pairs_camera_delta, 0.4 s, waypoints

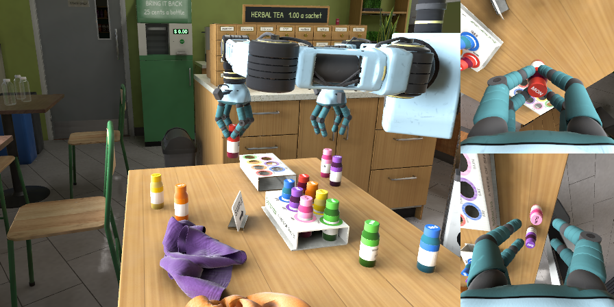R 309 -72 1204, 1 96 30, 93 -12 35, 46, tips 19 -31 131, 19 31 131, -19 31 131, -19 -31 131. L 10 -58 1058, -2 96 29, -85 -17 50, 3, tips 20 8 130, 19 -11 130, -19 -10 131, -19 11 130. Base. Camera 436, 0 -96 -29

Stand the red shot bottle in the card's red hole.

R: position x=+0 y=+0 z=+0 grip=-1 thumb thumb_x=+0 thumb_y=+0 thumb_z=+0 index index_x=+0 index_y=+0 index_z=+0 middle middle_x=+0 middle_y=+0 middle_z=+0 ring ring_x=+0 ring_y=+0 ring_z=+0 | L: position x=+93 y=-1 z=+53 rotation rx=+0.3 ry=+2.0 rz=+0.2 grip=-3 thumb thumb_x=-2 thumb_y=-7 thumb_z=-3 index index_x=+0 index_y=+10 index_z=-5 middle middle_x=+0 middle_y=+13 middle_z=-6 ring ring_x=+0 ring_y=-10 ring_z=-4 | base forward=+0 left=+0 turn_left=+0.0
